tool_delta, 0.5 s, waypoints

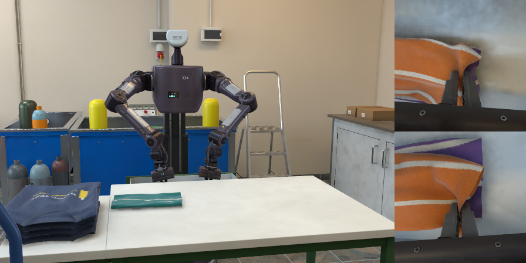R -156 644 2050, 18 98 3, -97 18 -14, 5. L 50 644 2084, -18 98 -2, 97 18 15, 6. Base. Camera 1349, 0 16 99, 100 0 0

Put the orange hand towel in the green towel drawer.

R500504522500501500501 L500504522499500500501 B500500500
